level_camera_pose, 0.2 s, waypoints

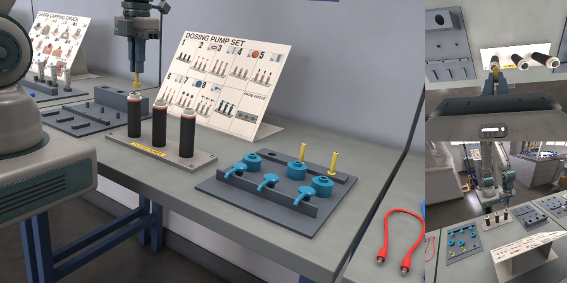R -177 152 873, 1 100 0, 81 -1 -58, 9. Base. Camera 339, 3 36 93, 100 -8 0
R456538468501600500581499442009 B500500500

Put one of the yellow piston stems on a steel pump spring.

R454540469500600500582500442006
